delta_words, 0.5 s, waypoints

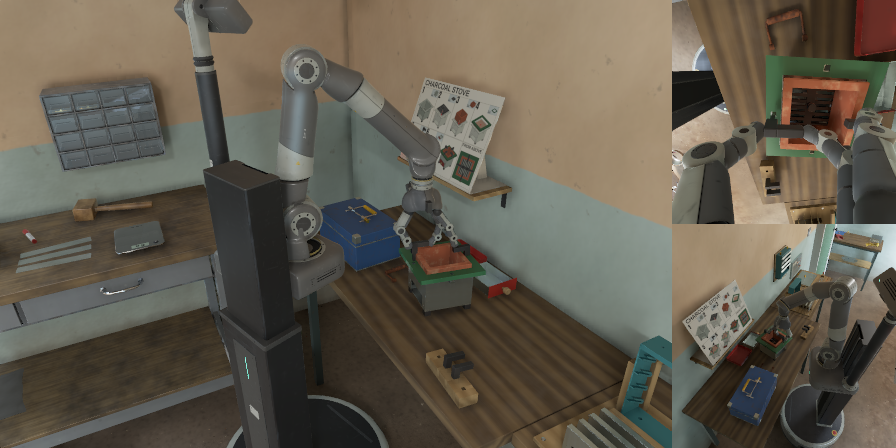R 217 709 1287, 0 100 0, 98 0 21, 48, tips 0 -37 176, 30 103 173, 0 34 178, -30 95 177. Base. Camera 931, -2 45 90, 100 5 0

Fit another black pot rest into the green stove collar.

R near 2 tipaway 1 tipright 1 close 15t500515496i500505496m500479494r500500500 B500500500
